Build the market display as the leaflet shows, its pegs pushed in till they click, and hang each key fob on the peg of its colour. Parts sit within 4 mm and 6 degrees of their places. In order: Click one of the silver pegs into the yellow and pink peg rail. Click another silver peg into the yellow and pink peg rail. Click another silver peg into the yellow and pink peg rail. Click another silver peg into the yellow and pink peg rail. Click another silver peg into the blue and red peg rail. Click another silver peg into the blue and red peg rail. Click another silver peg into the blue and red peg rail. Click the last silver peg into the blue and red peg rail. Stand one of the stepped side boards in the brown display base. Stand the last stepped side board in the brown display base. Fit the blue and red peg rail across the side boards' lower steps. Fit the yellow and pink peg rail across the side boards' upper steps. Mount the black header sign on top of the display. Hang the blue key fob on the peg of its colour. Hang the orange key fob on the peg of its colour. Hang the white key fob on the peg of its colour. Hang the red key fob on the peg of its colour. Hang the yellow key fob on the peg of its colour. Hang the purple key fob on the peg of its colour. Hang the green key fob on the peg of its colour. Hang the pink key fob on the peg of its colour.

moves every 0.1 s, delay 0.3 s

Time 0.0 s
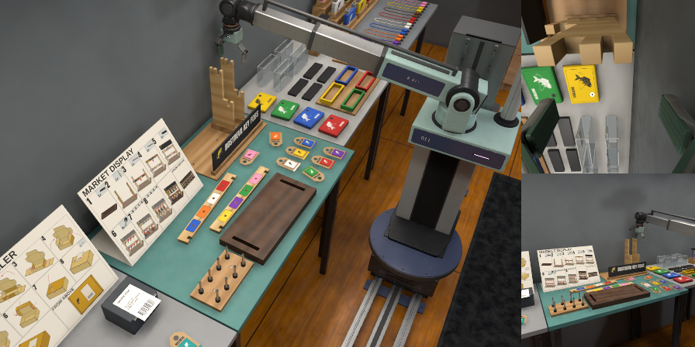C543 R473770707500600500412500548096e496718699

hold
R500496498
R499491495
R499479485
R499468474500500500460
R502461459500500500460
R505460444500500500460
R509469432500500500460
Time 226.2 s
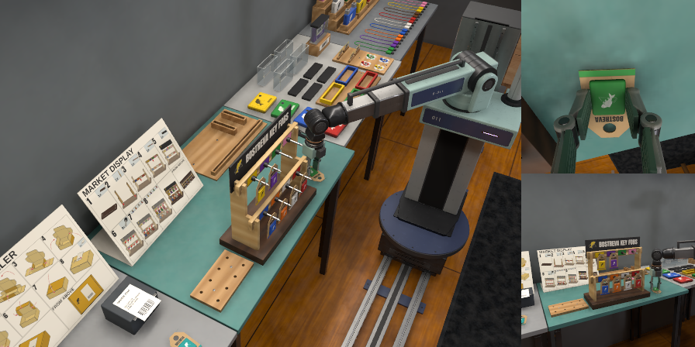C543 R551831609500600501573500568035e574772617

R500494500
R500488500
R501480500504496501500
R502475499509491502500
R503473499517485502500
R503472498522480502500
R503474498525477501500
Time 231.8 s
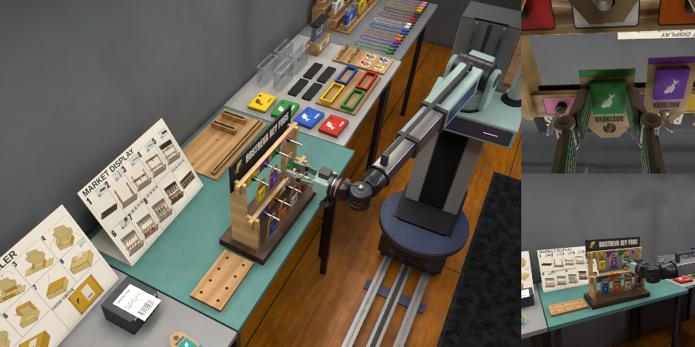C543 R528778551415500552448500415035e593776540

hold
R498501501500500500510
hold
hold
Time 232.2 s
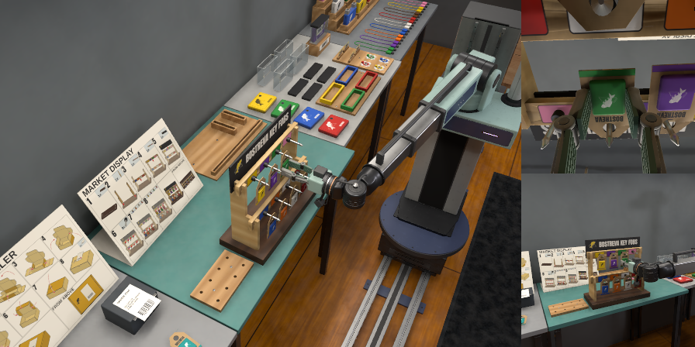C543 R525779553415500552448500415035e590776542

hold
hold
hold
hold
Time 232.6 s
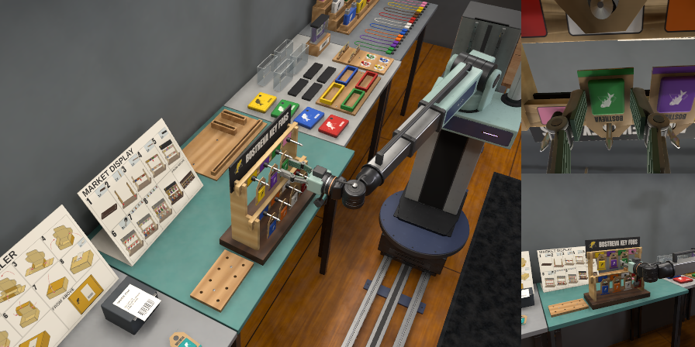C543 R524779554415500552448500415045e590776542

hold
hold
hold
hold
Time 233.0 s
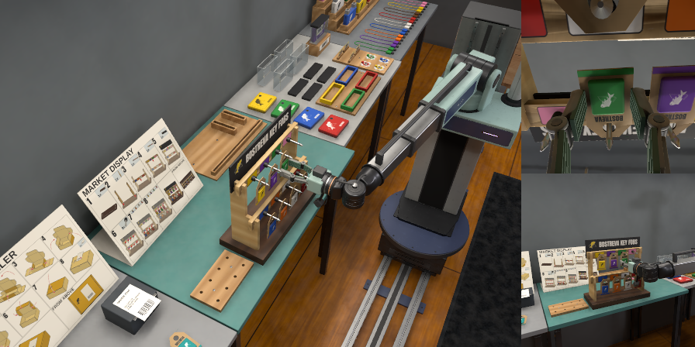C543 R524779554415500552448500415045e590776542

R506500497
R513500493
R526500489499500499500
R538501489498501497509
R547501507494501491500
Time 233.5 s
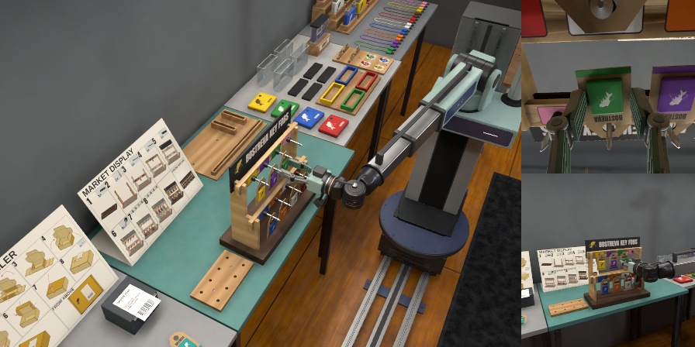C543 R524779553415500552448500415045e590776542

R550501530490502484500
R545501553487502479500
R536503568486501477500
R524505575486500477500
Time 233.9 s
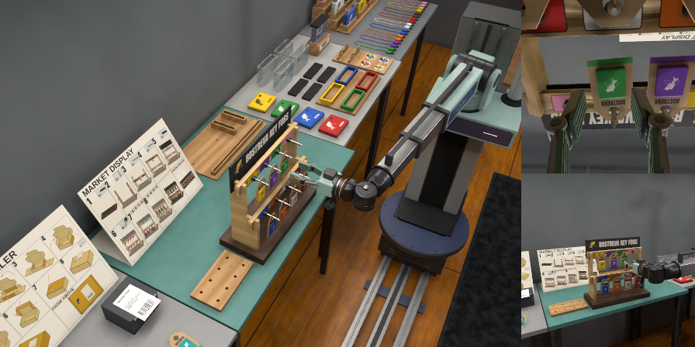C543 R534779551415504552448500415053e598775540

R514509579486499477500
R502512580485499476500
R492517578485499476500
R480521574485499476500
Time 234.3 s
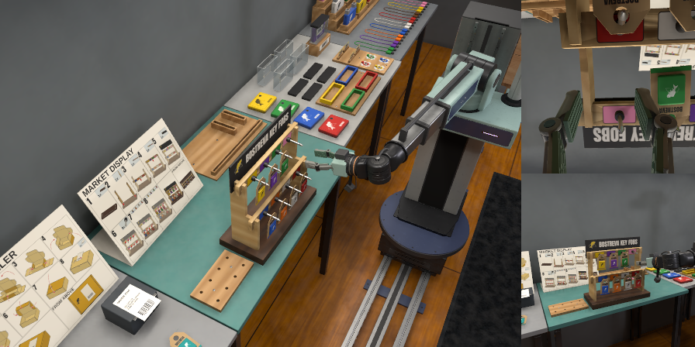C543 R546780569419530551447500415054e609762559

R470525569486499476500
R460529562486499476500
R453532556487498477500
R447535549487498477500
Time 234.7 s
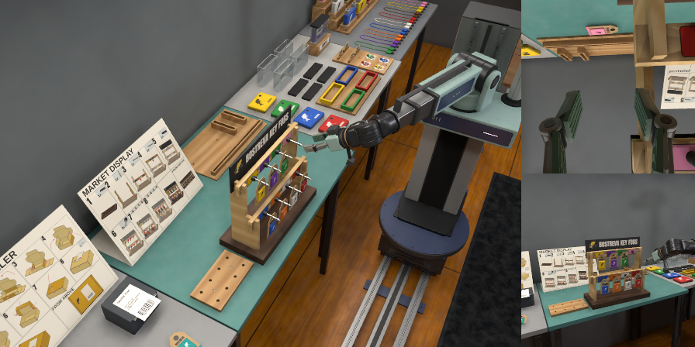C543 R545785594430557543448501415054e604753585

R443537545487498477500
R440538540486499477500
R438538537486499476500
R438538534485499475500
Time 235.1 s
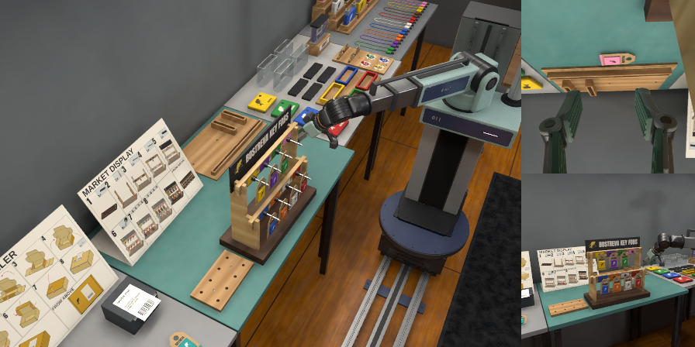C543 R532794612447578533449502414054e585751605

R438539531485498474500
R442537527485498475500
R448533523487498478500
R459526517490499483500
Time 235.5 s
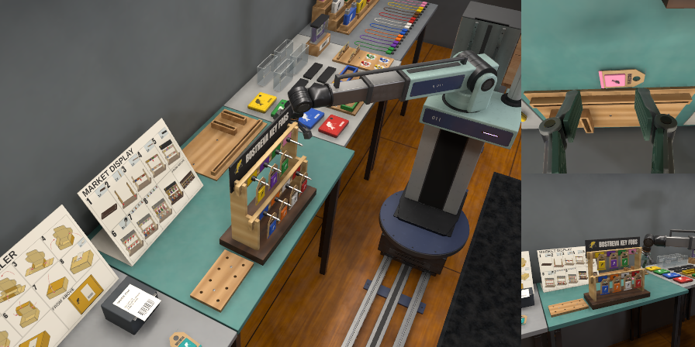C543 R513806624469593519451501413054e555754620

R471520512493499488500
R483513507496499493500
R491508504498500496500
R496505502499500498500
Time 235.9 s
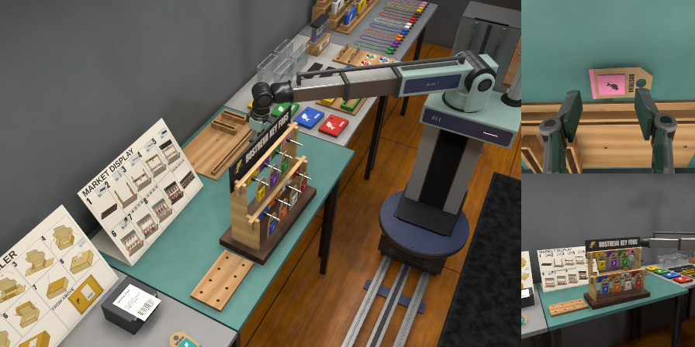C543 R496817632493600505453501412054e525760633

hold
hold
hold
hold
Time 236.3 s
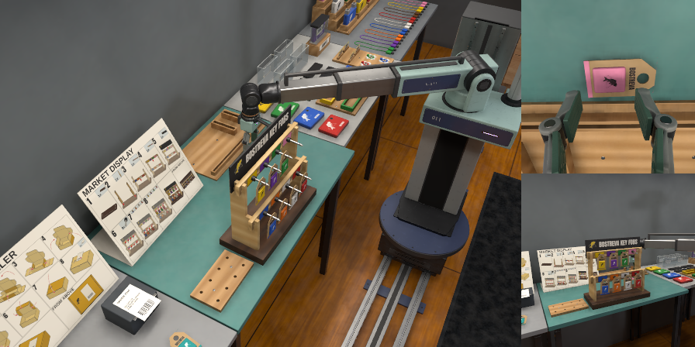C543 R492821634500600501453501412054e517763637

R500505499
R500510499
R500519499
R500524499
R500524499
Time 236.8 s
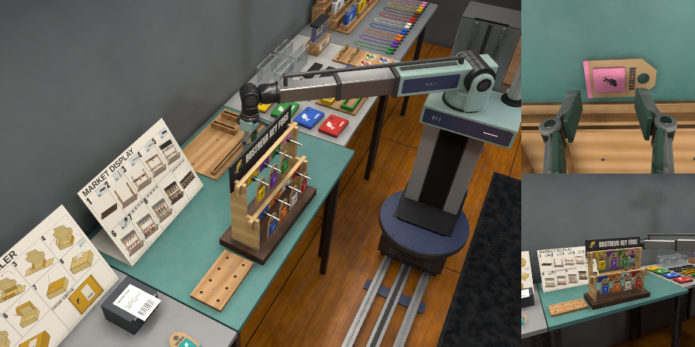C543 R492821634500600501453500412054e517764637

R499520499
R499514500
R500509500
R500505500
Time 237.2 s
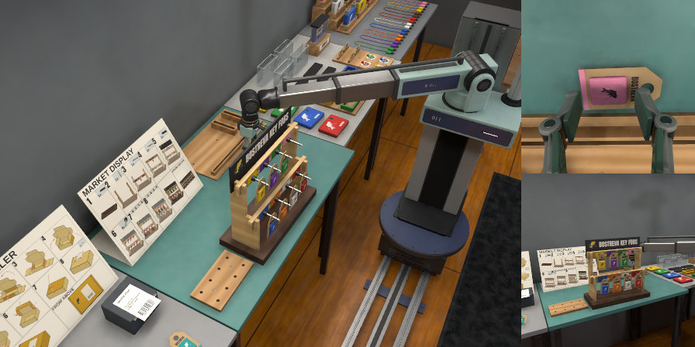C543 R492828633500600501453500412054e516769637

hold
R500501500500499500480
R500500500
hold
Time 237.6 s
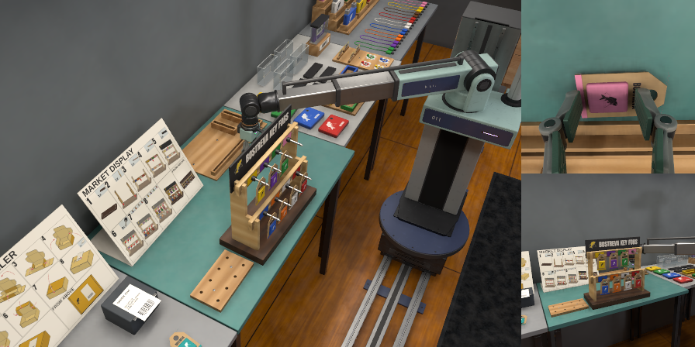C543 R492831633500600501453500412054e516772637

hold
hold
hold
hold
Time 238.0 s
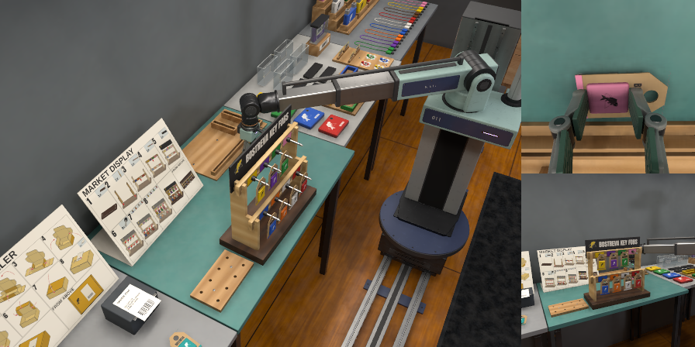C543 R492831633500600501454500411041e516773637

R500500500500500500504
hold
hold
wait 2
R500494500
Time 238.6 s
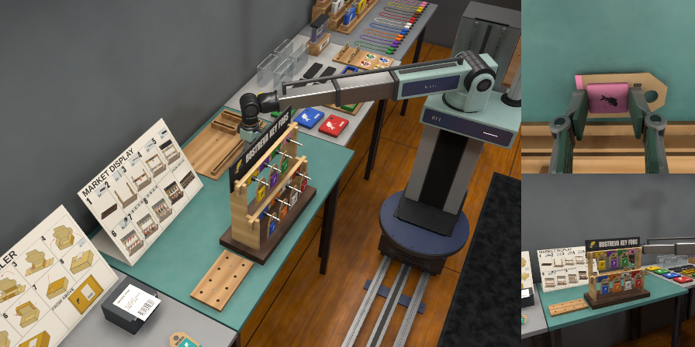C543 R492831633500600501454500411041e516773637

R501486500500501500500
R507475498500502503500
R515466496500505507500
R529460492501509515500
R542457489502513523500
R552458485502517529500
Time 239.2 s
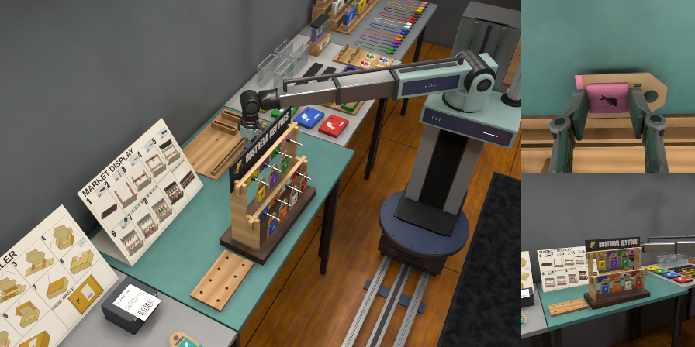C543 R492827633499600501453500412041e517770637

R557460483501519531500
R560462479499520532500
R562463476497521531500
R563464472496520530500
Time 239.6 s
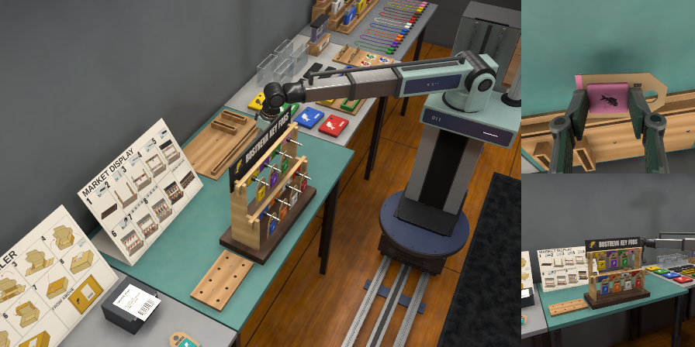C543 R505814630476597504443489419041e538760633

R562465469495520530500
R558469466495519528500
R553472464494519527500
R546475461493518525500
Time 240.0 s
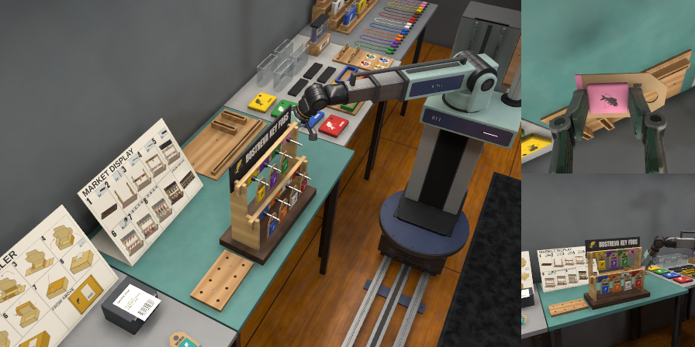C543 R524802622447584511433467433041e574755625

R540477458492517525500
R534479455492517525500
R529481452491517525500
R524483448491517526500
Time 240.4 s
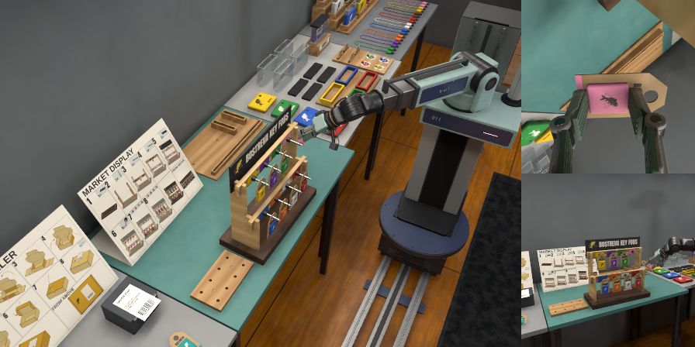C543 R540794611428567519434444450041e601756613

R519484443490517527500
R513484439489518528500
R507485436488518530500
R499486437488518531500
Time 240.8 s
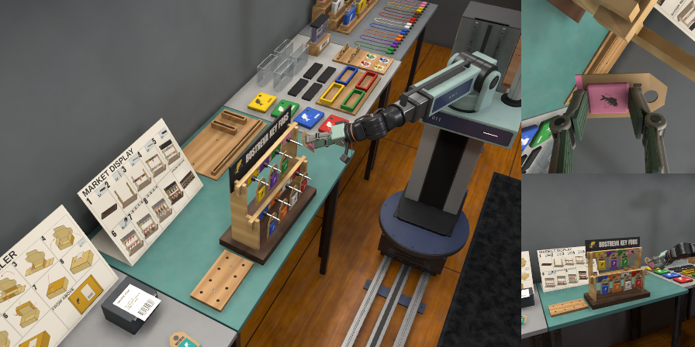C543 R550788596417548528445424467041e615759598

R492487441488517532500
R484488452489515530500
R479489463490512528500
R478491476493508522500
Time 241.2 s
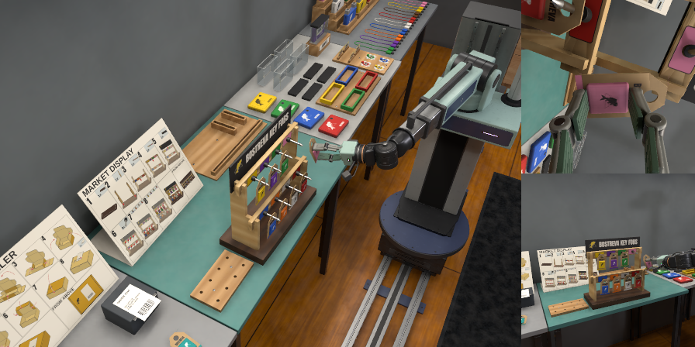C543 R552783577412525541467407486041e619766575

R480493486495505516500
R484495494
R489497498499501505500
R493499500
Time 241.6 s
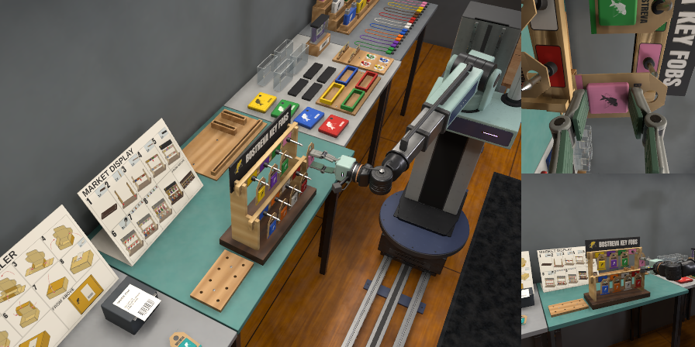C543 R546780565414504551494400498041e611774556

hold
hold
hold
R500500500
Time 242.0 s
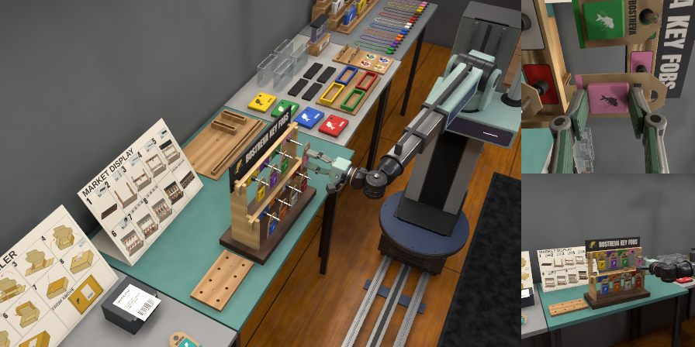C543 R542779564415500552500400500041e607776553

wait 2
R498499501
R496499503499501500500
R492499505
R489499507
R486499509
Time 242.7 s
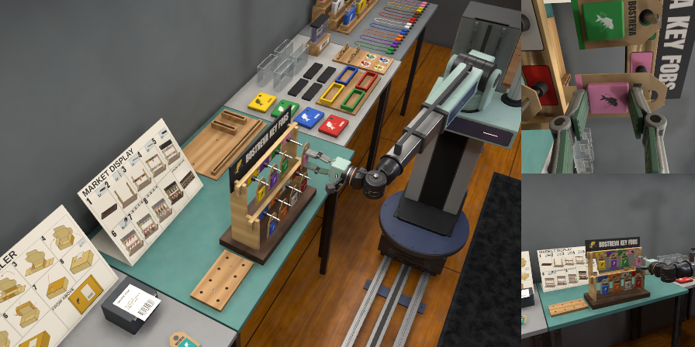C543 R542779564414500552500400500041e606776554

R484499510
R486500509
R488501507
R491502505
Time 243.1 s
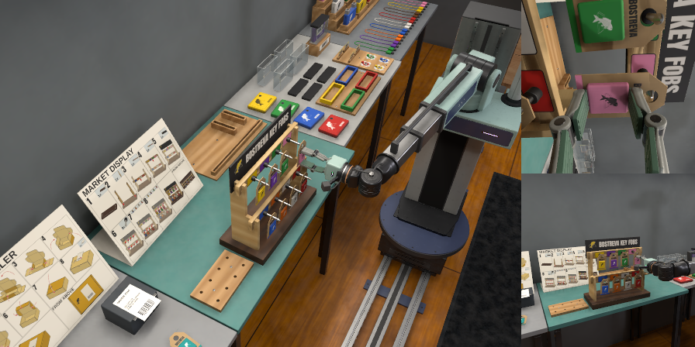C543 R538779566415500553500400500041e604776555

R494502504
R497502502
R499501501500500499510
hold
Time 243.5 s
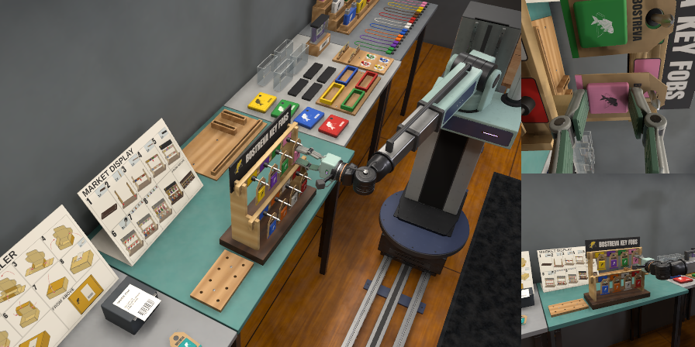C543 R534779569415500553500400500041e600776557

hold
hold
hold
hold
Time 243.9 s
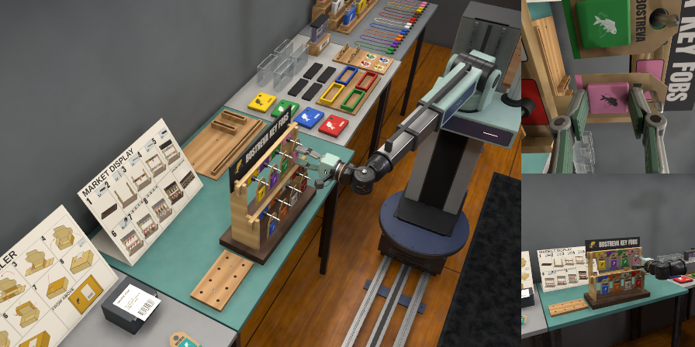C543 R534779569415501553499400500046e599776557

hold
hold
R504500497
R509500494
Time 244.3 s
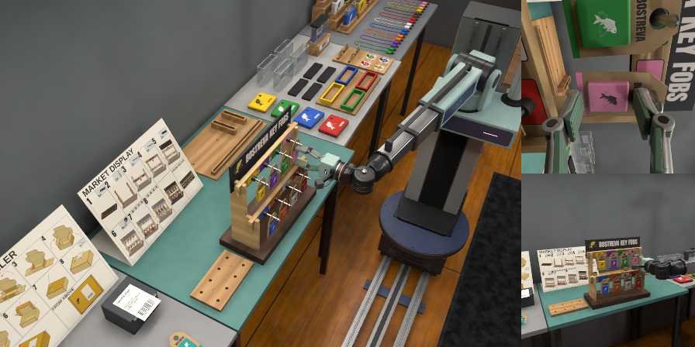C543 R534779569415501553499400500051e599776557

R519500488
R528499483500500500519
R536492479
R542485476
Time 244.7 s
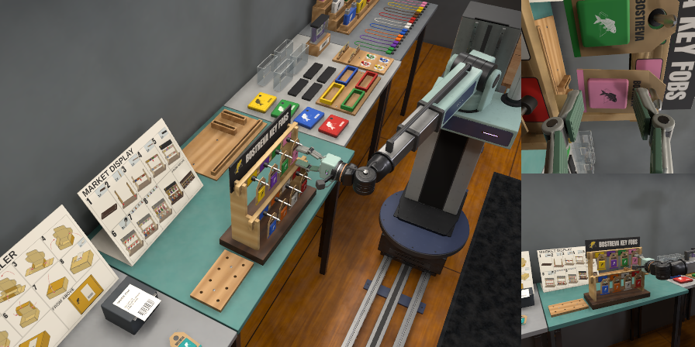C543 R535779568415501553499400500051e600776557

R541478477
R537477480
R528480485
R519485489
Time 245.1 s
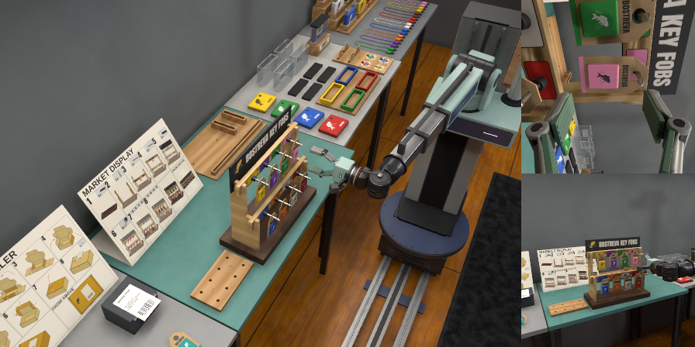C543 R546777562415501552499400500070e609774552

R512489493
R507493496
R504496498
hold
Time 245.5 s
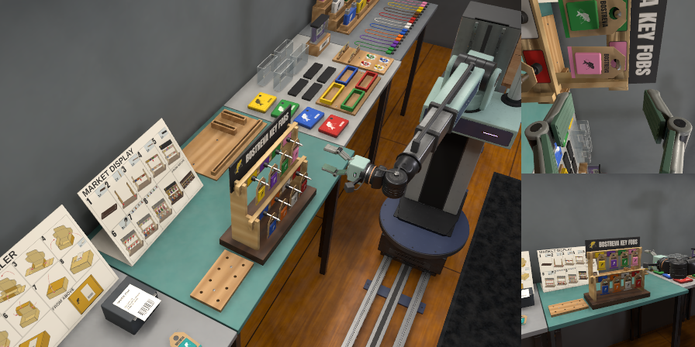C543 R555770557415501552499400501070e617769548

hold
hold
hold
hold
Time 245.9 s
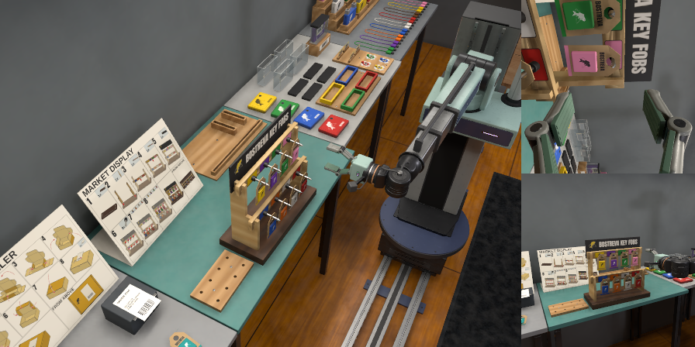C543 R557769556415501553499400500070e619767547

hold
hold
hold
hold
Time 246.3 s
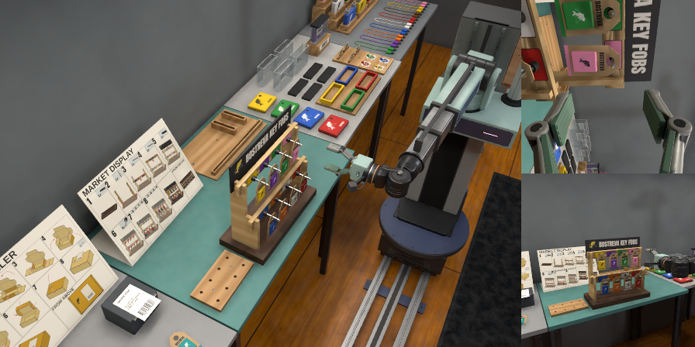C543 R557769556415501553499400500070e619767547

hold
hold
hold
hold
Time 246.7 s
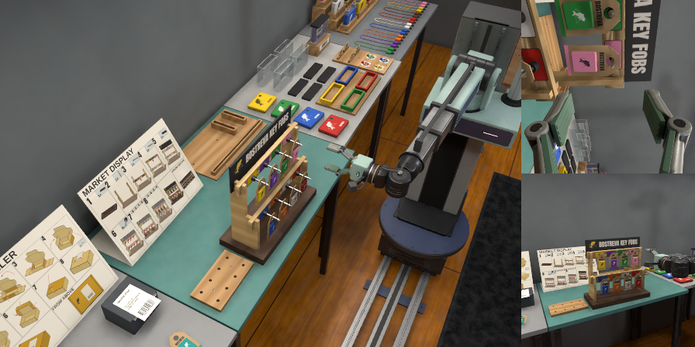C543 R557769556415501553499400500070e619767547

done
